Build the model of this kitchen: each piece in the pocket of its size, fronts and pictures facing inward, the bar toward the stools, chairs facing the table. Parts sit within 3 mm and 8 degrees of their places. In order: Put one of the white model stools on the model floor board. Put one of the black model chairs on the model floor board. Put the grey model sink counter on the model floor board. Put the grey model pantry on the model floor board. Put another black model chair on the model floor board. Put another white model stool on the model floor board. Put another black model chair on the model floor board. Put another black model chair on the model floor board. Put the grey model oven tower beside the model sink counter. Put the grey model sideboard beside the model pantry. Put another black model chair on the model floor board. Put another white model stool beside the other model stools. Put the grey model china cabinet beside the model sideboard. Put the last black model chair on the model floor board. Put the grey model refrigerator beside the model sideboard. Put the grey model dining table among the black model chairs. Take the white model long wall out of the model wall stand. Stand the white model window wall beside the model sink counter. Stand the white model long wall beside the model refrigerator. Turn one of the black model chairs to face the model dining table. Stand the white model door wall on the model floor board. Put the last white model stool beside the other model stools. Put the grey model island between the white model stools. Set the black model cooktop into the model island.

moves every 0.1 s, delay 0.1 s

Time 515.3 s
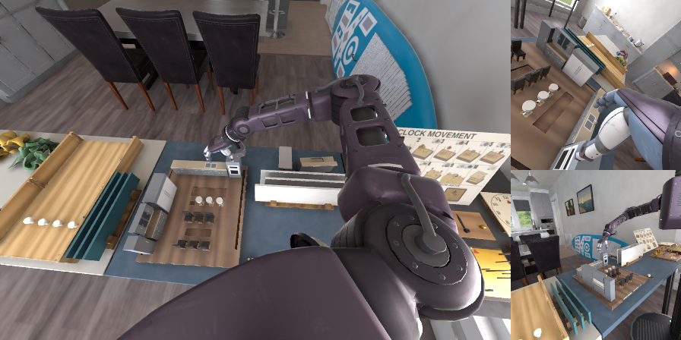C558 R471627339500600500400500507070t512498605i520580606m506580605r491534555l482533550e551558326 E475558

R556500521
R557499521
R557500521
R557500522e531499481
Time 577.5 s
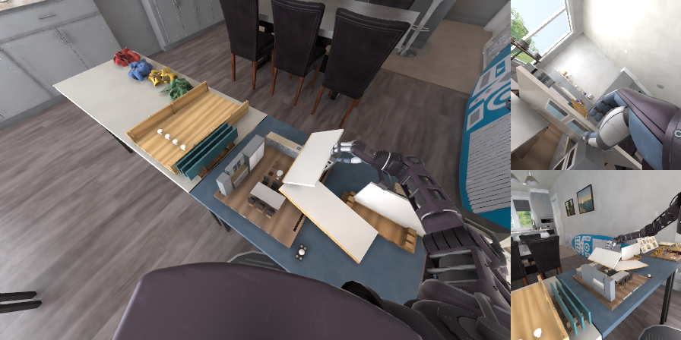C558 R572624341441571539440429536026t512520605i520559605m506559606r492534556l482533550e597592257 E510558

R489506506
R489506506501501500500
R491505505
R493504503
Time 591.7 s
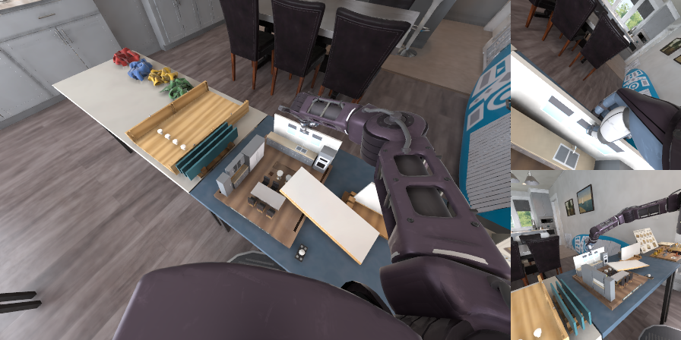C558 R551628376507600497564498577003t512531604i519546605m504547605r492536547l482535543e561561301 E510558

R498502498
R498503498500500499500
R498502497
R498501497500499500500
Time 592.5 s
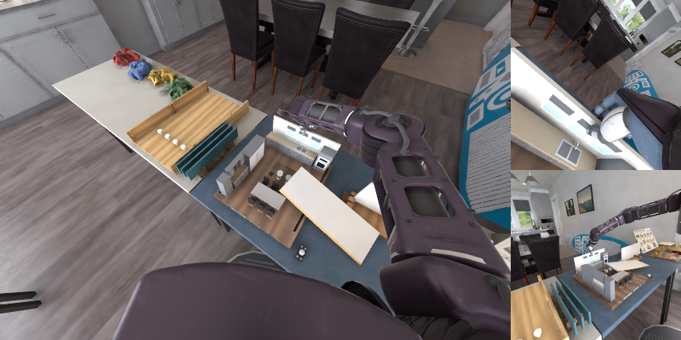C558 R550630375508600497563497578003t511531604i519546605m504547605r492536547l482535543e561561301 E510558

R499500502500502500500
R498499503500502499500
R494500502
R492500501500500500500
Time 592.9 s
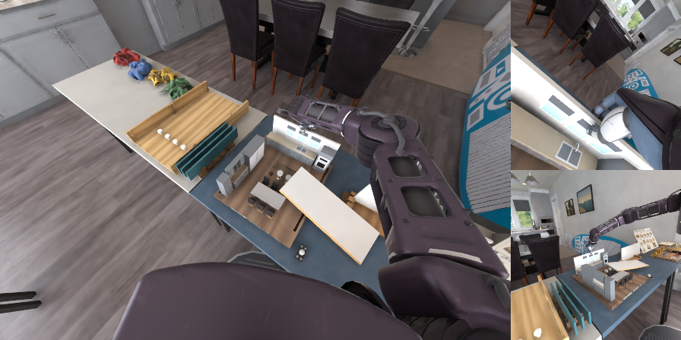C558 R550630376508600496564497577003t511531604i519546605m504547605r492536547l482535543e560562302 E510558

R492500501
R493499502500499500500
R495499501
hold
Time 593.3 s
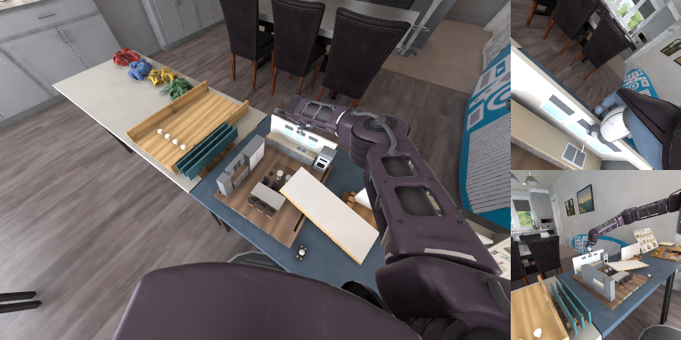C558 R548630377508600496564498577003t511531604i519546605m504547605r492536547l482535543e557563302 E510558

hold
R503500497501500501500
R506501495502500502500
R505498495
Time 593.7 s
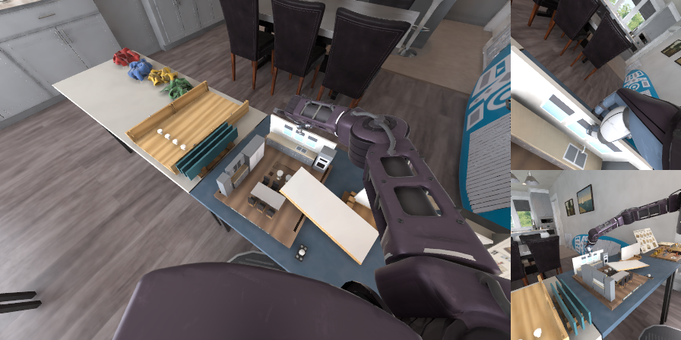C558 R548631377508600497563498577003t511531604i519546605m504547605r492536547l482535543e558563302 E510558

R502494497499501499500
R500492498
R499492499499500498500e498493502
R500493499
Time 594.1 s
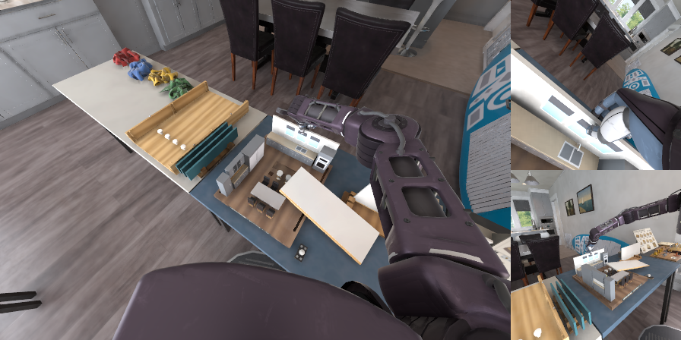C558 R550629376507600497564498577003t511531604i519546605m504547605r492536547l482535543e560562301 E510558

R501494498
R502496499
R502497500
hold
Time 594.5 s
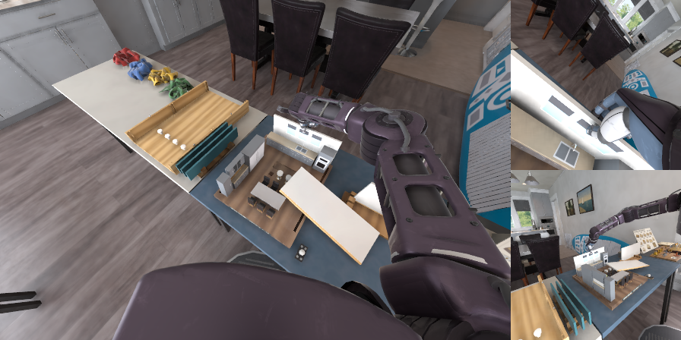C558 R551627376508600497564497577003t511531604i519546605m504547605r492536547l482535543e561560302 E510558

R500498500
hold
hold
hold
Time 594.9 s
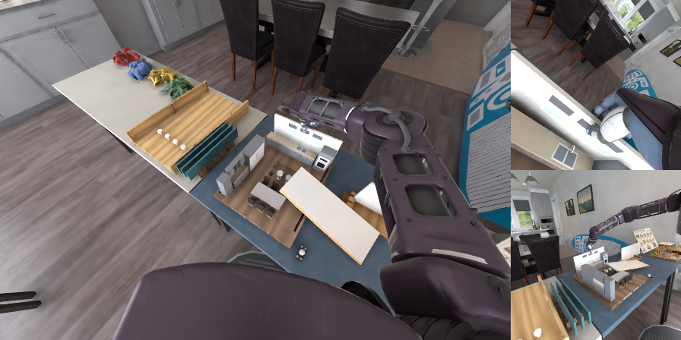C558 R551627376508600497564497577003t511531604i519546605m504547605r492536547l482535543e561560302 E510558

R498500499500499500500
R498502499
R498502499500499501500
R498502499500498501500
R498502499
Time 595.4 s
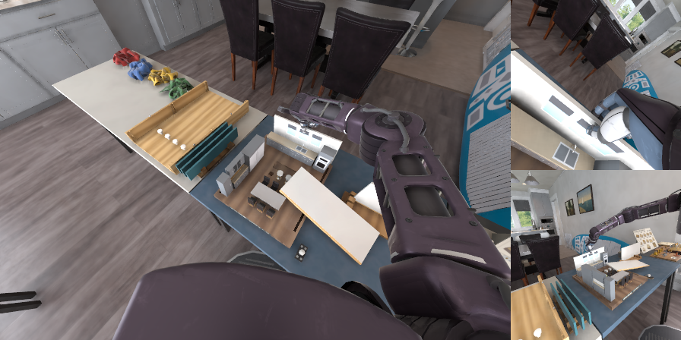C558 R551628376508600497563498578003t512531604i519546605m504547605r492536547l482535543e561560302 E510558

R498503499t503519492i499491496
R498502498
R497500497501499500500
R498499496501498500500
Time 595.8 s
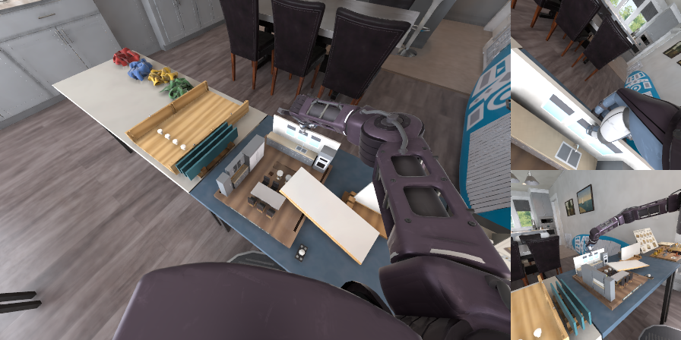C558 R550629376507600497561498579003t512531604i519546605m504547605r492536547l482535543e561561301 E510558

R498499497
R499499499
R500499501499502500500t503520492m501488494
R499500503499503500500
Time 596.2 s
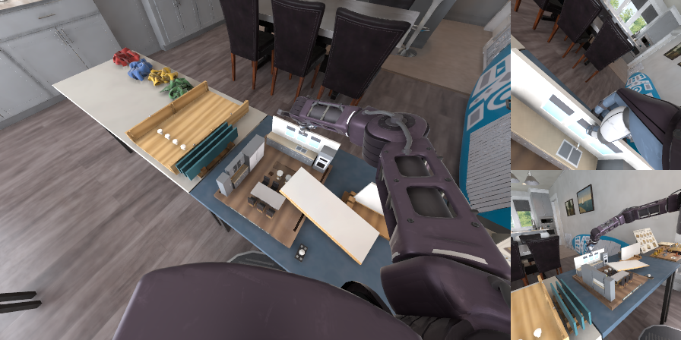C558 R550630376507600498560497580003t512531604i519546605m504547605r492536547l482535543e562561301 E510558

R497500503500502499500i498491496m499489494
R495500502t502519492m497493496
R493500501t501517493i499493497
R492500501500499500500t502516494m499492496
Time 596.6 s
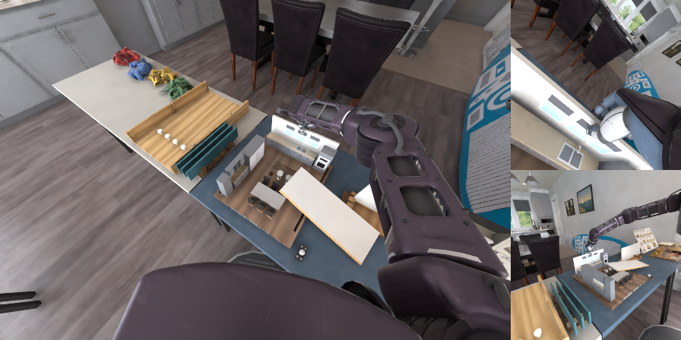C558 R550630377508600497562498578003t512531604i519546604m506547605r492536547l482535543e559562302 E510558

R492499502t502518493m498491495
Rm498490495
R497499500
Rt503519492i498491496m500489494
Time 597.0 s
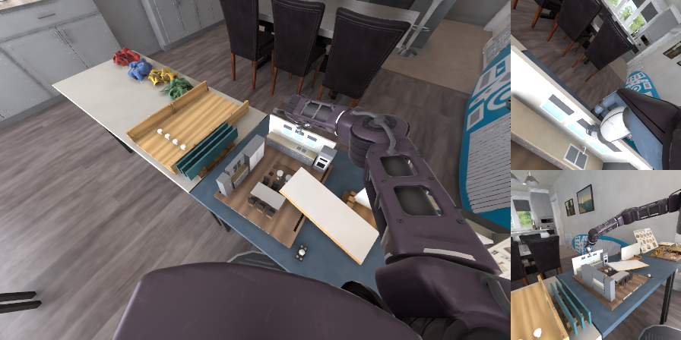C558 R547630378508600497561498579003t512531604i520546604m505547605r492536547l482535543e557563302 E510558

hold
R500499499
R504500497501500501500i498492497m498491496
R507500494502500503500
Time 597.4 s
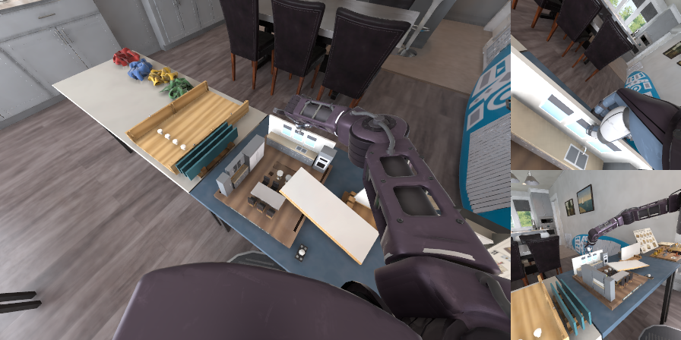C558 R547630378508600497561498579003t512531604i520546604m507546605r492536547l482535543e557563302 E510558

R505497494501500502500
R502494497500500499500t503518493i499492497m498490495
R499492499499500498500
R499492499499500498500t503517493i499493497m498491495
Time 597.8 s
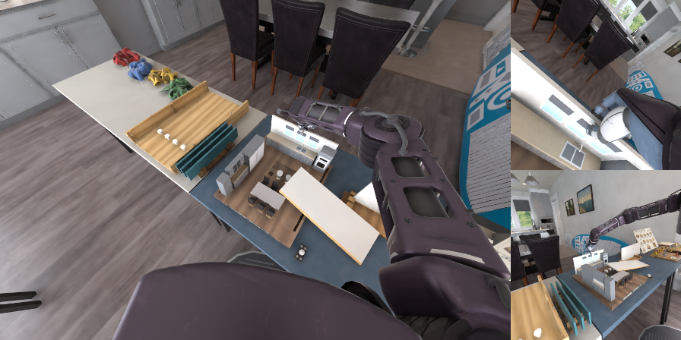C558 R549630376506600498562498579003t512531604i519546605m506547605r492536547l482535543e561562301 E510558

R501494498499500499500t502516494
R502495498
R502496499t503517493m500490495
R501497500t503519493i499492497
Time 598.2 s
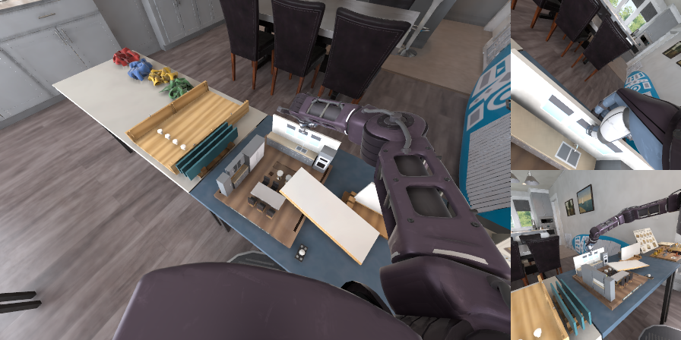C558 R550628376507600497561498579003t512531604i519546605m505547605r492536547l482535543e562560301 E510558

R500498500t503519492
R500498500
Rt502518493m498491496
Rt502516493i498493497
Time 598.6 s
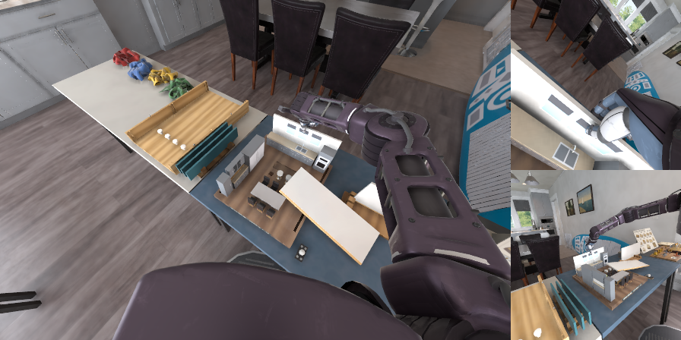C558 R551627376507600497561498579003t512531604i520546605m507547605r492536547l482535543e562560301 E510558

Rt502515494i498494497m498492496
Rt502514495
Ri499494498
R499500499t503517493i499493497m498491495
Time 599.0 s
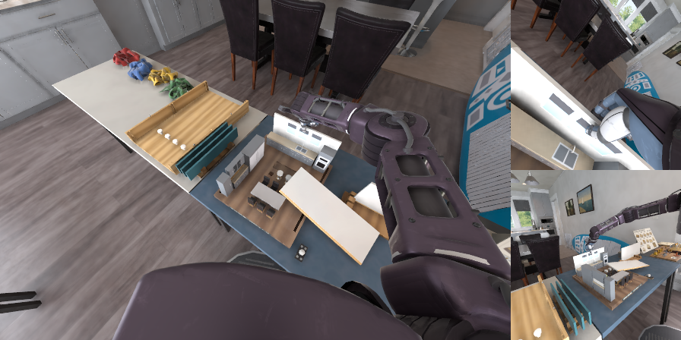C558 R551627376507600497562498579003t512531604i519547604m507547605r492536547l482535543e562560301 E510558

R499502499t503519492i499492497m498490495
R499502499500499499500t503520492i498491497
R499502499t503521491m499489494
R499502498i498490496
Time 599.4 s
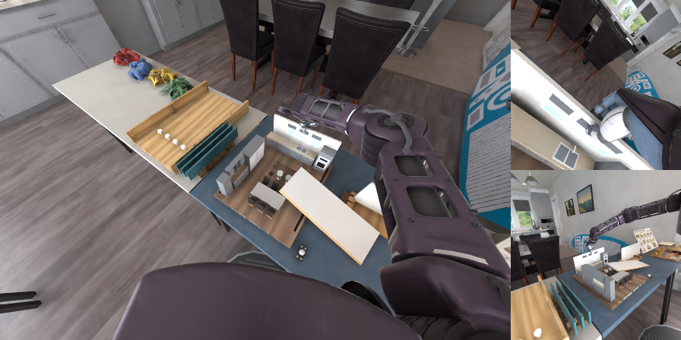C558 R551628376508600497561498579003t513531604i519546605m506546605r492536547l482535543e562561301 E510558

R498502498t503520492i499491496
R498502497501499500500t502518493i499492497m497491495e501497500
R497501497t502516494i499494498m497492496
R498499496500498500500t502514495i499495498
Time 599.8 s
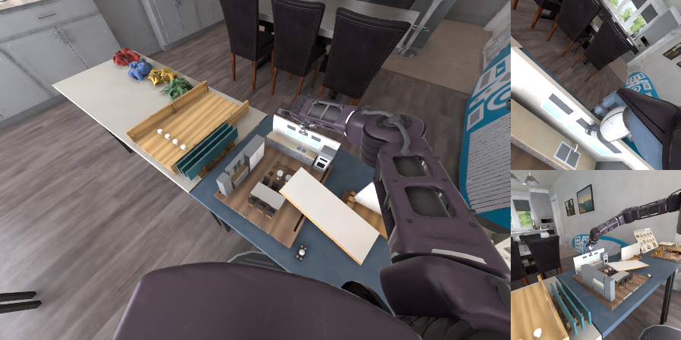C558 R551630376508600497560497580003t513531604i520546605m507546605r492536547l482535543e562561301 E510558

R497499497t502513495m499492496
R499499499500500500500t502513496i499495498
R500499501500502500500
R499499503500503500500t502515495i499494498
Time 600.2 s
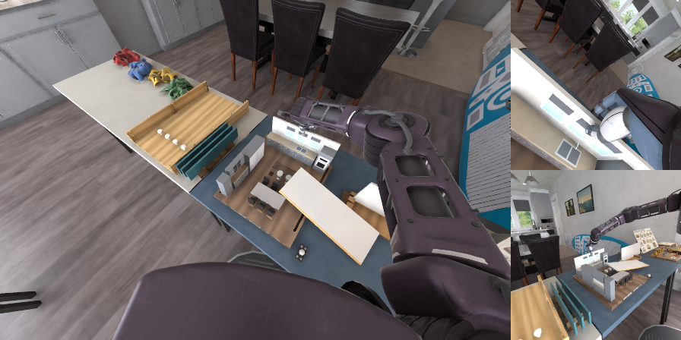C558 R550630375508600498559497581003t512530604i520546605m506546605r492536547l482535543e563561301 E510558

R498499504500503500500
R495500502500501500500t502514495i499495498
R492501501500499500500t502513495i499496498
R491500501t502512496m499493497
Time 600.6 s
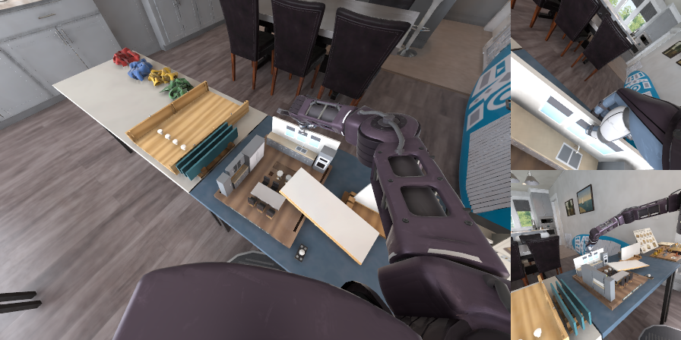C558 R550630377508600497562498579003t512531604i520546605m506547605r492536547l482535543e560562302 E510558

R492499502t502511496
R494499502t503513495m499492496
Rt503514495i499495499
Rt504516494i499494498m499491495
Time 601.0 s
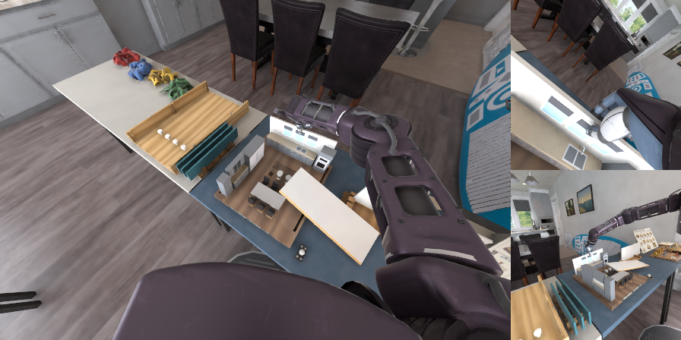C558 R547630378508600497561498579003t512530604i519546605m506547605r492536547l482535543e557563302 E510558

Rt504519492i499493497m499490494
R498500499t504518493m499490495
R500501498501499501500i499494498
R503502497502499502500t504519492i499493497
R503503496502500502500t504520492m499489494
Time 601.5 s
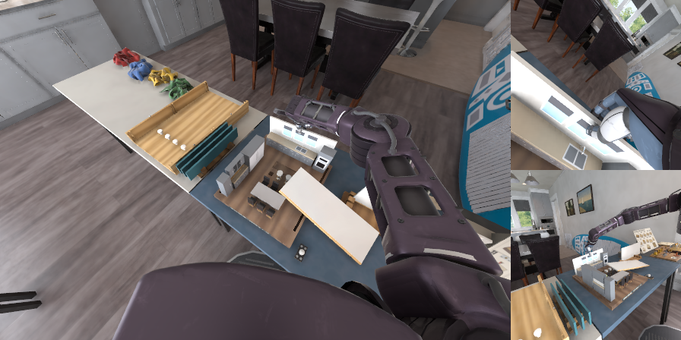C558 R547631378507600498561498580003t512531604i519546605m506546605r492536547l482535543e558563302 E510558

R503503497502501502500t504519493m499489495
R502501497502500502500t504518493
R501500497501500502500
Rt503516494i498494498m498491495
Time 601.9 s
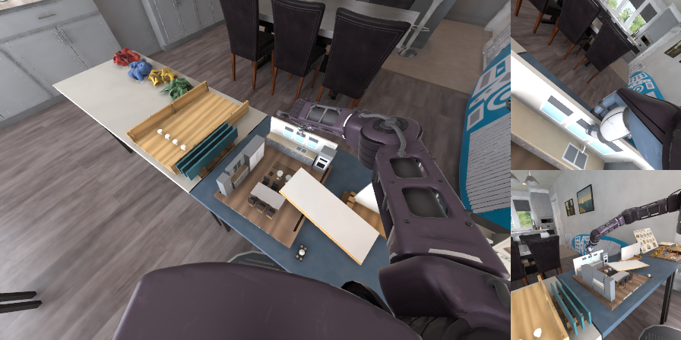C558 R549632377504600500561497580003t513531604i520546605m506547605r492536547l482535543e562563301 E510558

Rt503514495i499495499
Rt503513496i499496499m499492496
Rt503512496
Rt502509497i499497499m500494497
R500499499t501503499i500499500m499498499
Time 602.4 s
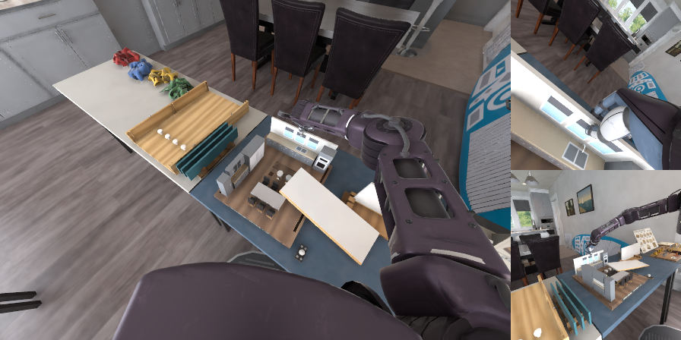C558 R549632376503600501561498579003t513530605i520546605m506547605r492536547l482535543e563563301 E510558

R499500499t500499500i500501500m499501500
R499499499t500497500i500503500m500503500
R499497499t500496500i500505500m500505500
R499495499t500492500i500509500m500509500r500498502l500500502
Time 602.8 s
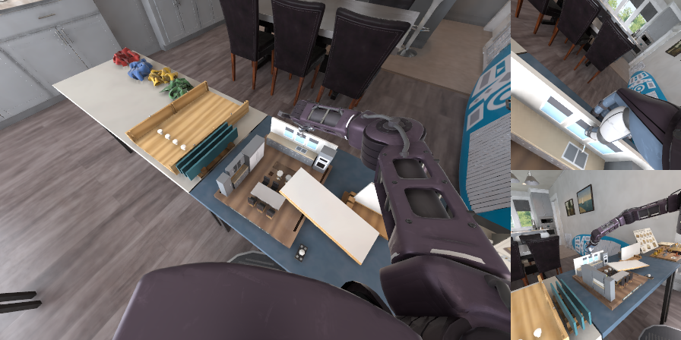C558 R549632376503600501561498579008t512528605i520548605m505549605r492536547l482535543e563563301 E510558

R499495499t500494500r500497503l500499502
Rt500497500r500499504l501498505
Rm500501500r500500503l500499503
Rr500500502
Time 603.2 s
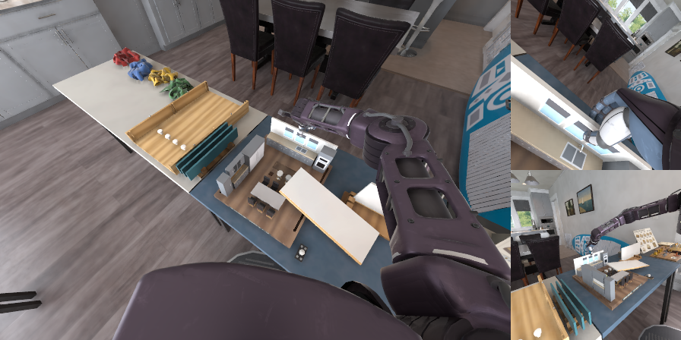C558 R549631376503600501561498579022t512522605i520556605m505557605r492534550l482533546e563562301 E510558

Rr500500502l500500501
Rl500500501
Rr500500502l500500501
Rt500499500i500501500m500501500l500500501
R499491499t500496500i500504500m500504500r500500502l500500501
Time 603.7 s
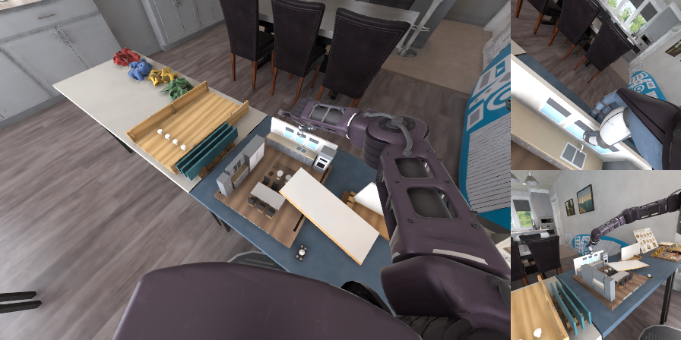C558 R549631376503600501561498579022t512522605i520557605m505557605r492534553l482533548e563562301 E510558

R499478499l500500501
R497471494497498503500
R495472486493496506500r500500501l501500501e517479496
R494477475487494511500e521480494
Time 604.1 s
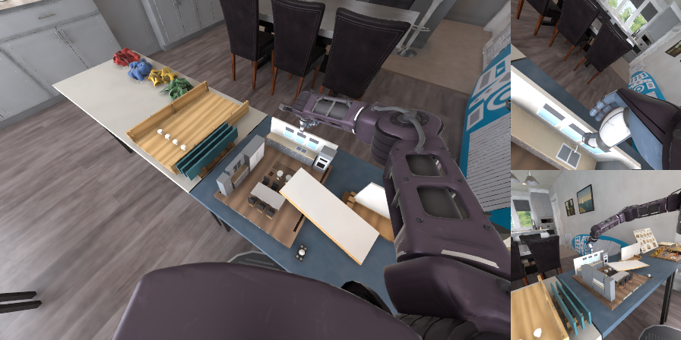C558 R549624375501600499560500580029t512518605i520560605m505560605r492534555l481533549e566558300 E510558

R491482464481492515500
R488487458477490517500
R487491457474489517500e515491492
R487494457473489517500
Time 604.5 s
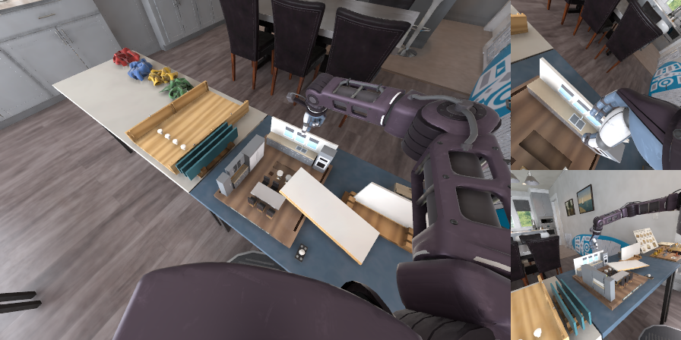C558 R545616361484595474548530582030t512518605i520561605m505561605r492534555l482533550e576551296 E510558

R486495457473490516500
R486496456472490514500
R487496458473490513500
R488497464476491511500
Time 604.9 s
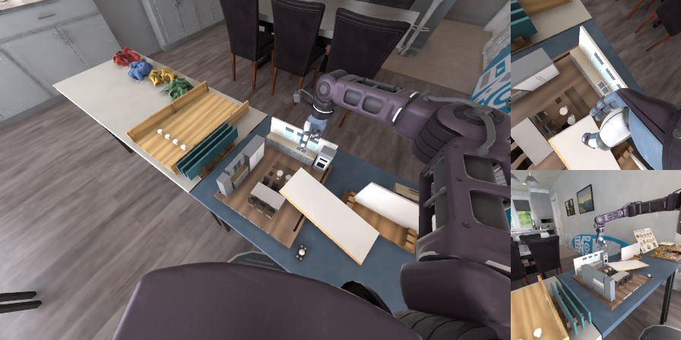C558 R540613342471573438525568568030t512518605i520561605m505561605r492534556l482533550e579552295 E510558

R490497472481493508500
R493498483488496504500e488485505
R496499492e493492503
Re497496501
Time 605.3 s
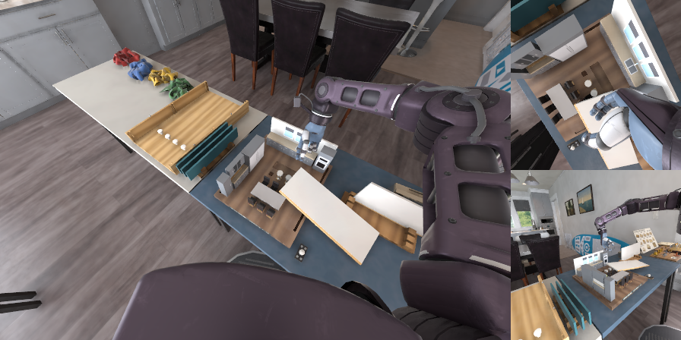C558 R536611329471550418510587549030t512518605i520561605m505561605r492534556l482533550e575545297 E510558

hold
R499499499500500500500
hold
B500495495
